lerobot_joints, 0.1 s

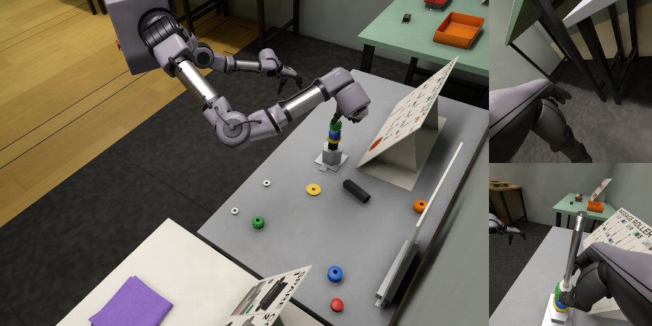R joints 21 59 87 90 -84 -10, 491 -484 918, -20 38 -90, 93 35 -5, 13, tips 15 24 125, 21 59 126, 5 43 68, -12 41 60, -27 38 55. L joints 26 -16 47 -26 -38 18, 612 112 610, 0 0 -100, -100 0 0, 96, tips 15 12 123, 26 -105 124, 5 -106 125, -16 -106 122, -40 -102 103. Torso joints 371. Base. Camera -69 -1239 1705, 19 66 -73, 93 -37 -8
{"right_j1.pos": 20.8, "right_j2.pos": 58.6, "right_j3.pos": 87.5, "right_j4.pos": 90.2, "right_j5.pos": -83.7, "right_j6.pos": -10.0, "right_grip.pos": 13, "right_thumb_x.pos": 14.9, "right_thumb_y.pos": 23.6, "right_thumb_z.pos": 124.8, "right_index_x.pos": 21.5, "right_index_y.pos": 58.9, "right_index_z.pos": 125.5, "right_middle_x.pos": 5.0, "right_middle_y.pos": 43.5, "right_middle_z.pos": 67.7, "right_ring_x.pos": -11.5, "right_ring_y.pos": 41.3, "right_ring_z.pos": 60.2, "right_little_x.pos": -27.3, "right_little_y.pos": 38.2, "right_little_z.pos": 54.7, "left_j1.pos": 25.8, "left_j2.pos": -15.7, "left_j3.pos": 46.5, "left_j4.pos": -25.7, "left_j5.pos": -37.8, "left_j6.pos": 17.7, "left_grip.pos": 100, "left_thumb_x.pos": 15.0, "left_thumb_y.pos": 12.0, "left_thumb_z.pos": 123.1, "left_index_x.pos": 25.9, "left_index_y.pos": -105.4, "left_index_z.pos": 124.4, "left_middle_x.pos": 5.0, "left_middle_y.pos": -106.2, "left_middle_z.pos": 125.3, "left_ring_x.pos": -16.1, "left_ring_y.pos": -106.3, "left_ring_z.pos": 121.7, "left_little_x.pos": -39.7, "left_little_y.pos": -102.0, "left_little_z.pos": 103.2, "t1.pos": 371.1, "forward.pos": 0.0, "left.pos": 0.0, "turn_left.pos": 0.0}

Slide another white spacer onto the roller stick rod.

{"right_j1.pos": 26.0, "right_j2.pos": 56.8, "right_j3.pos": 80.8, "right_j4.pos": 88.0, "right_j5.pos": -87.5, "right_j6.pos": -13.6, "right_grip.pos": 14, "right_thumb_x.pos": 14.9, "right_thumb_y.pos": 22.6, "right_thumb_z.pos": 124.8, "right_index_x.pos": 21.4, "right_index_y.pos": 59.6, "right_index_z.pos": 126.2, "right_middle_x.pos": 5.0, "right_middle_y.pos": 43.5, "right_middle_z.pos": 66.9, "right_ring_x.pos": -11.6, "right_ring_y.pos": 41.3, "right_ring_z.pos": 60.3, "right_little_x.pos": -27.5, "right_little_y.pos": 38.2, "right_little_z.pos": 54.8, "left_j1.pos": 25.9, "left_j2.pos": -15.7, "left_j3.pos": 46.4, "left_j4.pos": -25.7, "left_j5.pos": -37.7, "left_j6.pos": 17.8, "left_grip.pos": 100, "left_thumb_x.pos": 15.0, "left_thumb_y.pos": 12.0, "left_thumb_z.pos": 123.1, "left_index_x.pos": 25.9, "left_index_y.pos": -105.4, "left_index_z.pos": 124.4, "left_middle_x.pos": 5.0, "left_middle_y.pos": -106.2, "left_middle_z.pos": 125.3, "left_ring_x.pos": -16.1, "left_ring_y.pos": -106.3, "left_ring_z.pos": 121.7, "left_little_x.pos": -39.7, "left_little_y.pos": -102.0, "left_little_z.pos": 103.2, "t1.pos": 371.1, "forward.pos": 0.0, "left.pos": 0.0, "turn_left.pos": 0.0}
